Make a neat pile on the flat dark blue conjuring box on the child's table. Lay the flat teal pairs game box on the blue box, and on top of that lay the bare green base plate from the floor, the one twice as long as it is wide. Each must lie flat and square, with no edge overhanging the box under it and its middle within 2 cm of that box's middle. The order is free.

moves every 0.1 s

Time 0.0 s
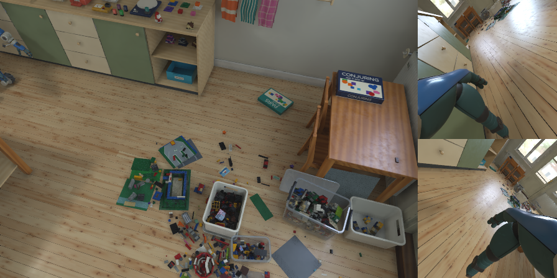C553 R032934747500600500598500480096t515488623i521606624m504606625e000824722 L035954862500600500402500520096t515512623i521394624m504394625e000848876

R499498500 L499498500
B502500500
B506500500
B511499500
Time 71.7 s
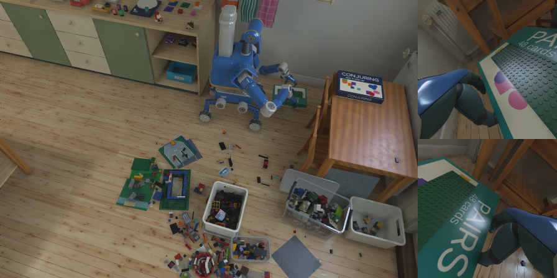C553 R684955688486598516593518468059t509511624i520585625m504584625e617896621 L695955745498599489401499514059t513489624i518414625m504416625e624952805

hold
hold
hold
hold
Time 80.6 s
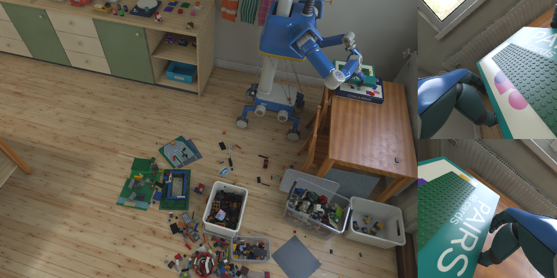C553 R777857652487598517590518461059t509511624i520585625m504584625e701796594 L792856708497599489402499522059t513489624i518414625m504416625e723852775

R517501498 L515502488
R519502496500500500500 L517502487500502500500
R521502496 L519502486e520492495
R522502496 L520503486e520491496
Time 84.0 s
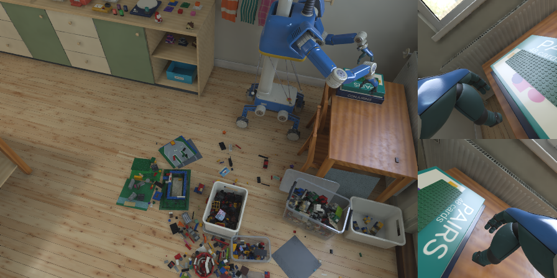C553 R791854635487598517590519461060t515509624i521584625m504584625e703792593 L812854709496599488403499524060t515490624i521416625m504416625e740843775

R470467508e484480487 L471467511
R467473510 L468474511
R469479510 L470479511
R476486508 L477485508
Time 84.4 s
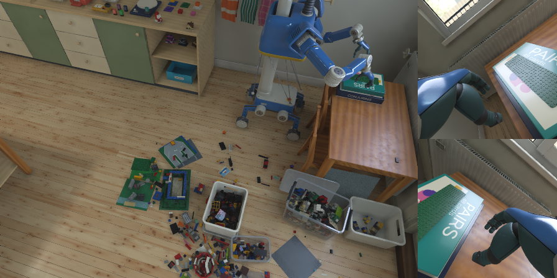C553 R779842638487598517590518461060t515509624i521584625m504584625e696785588 L800842713496599488403499524060t515490624i521416625m504416625e738844778

R485490505 L484490505
R493495503 L492495503
hold
hold
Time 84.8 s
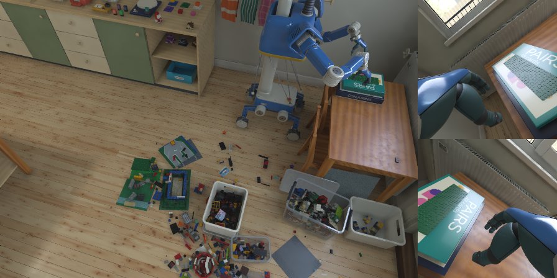C553 R775840640487598517590519461060t515509624i521584625m504584625e694784587 L796840715496599488403499524060t515490624i521416625m504416625e737845779

hold
hold
hold
R499498501
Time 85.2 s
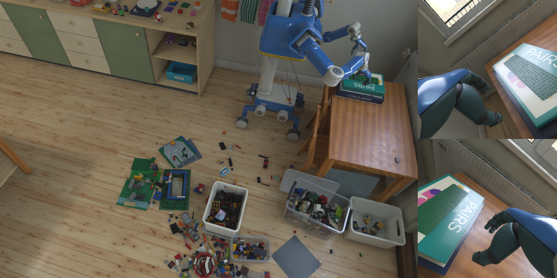C553 R775840640487598517590519461060t515509624i521584625m504584625e694784587 L796840715496599489403498524060t515490624i521416625m504416625e737845779

L499499501
R499498501
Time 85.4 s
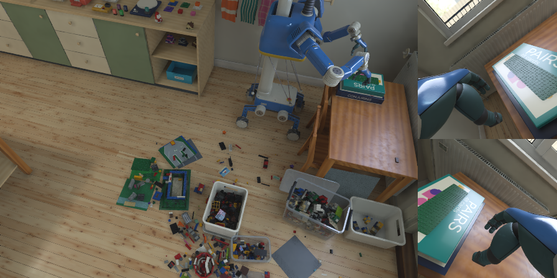C553 R775840640487598517590519461060t515509624i521584625m504584625e694784587 L796840715496599489403498524060t515490624i521416625m504416625e737845779

R500498501
hold
hold
hold
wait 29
done
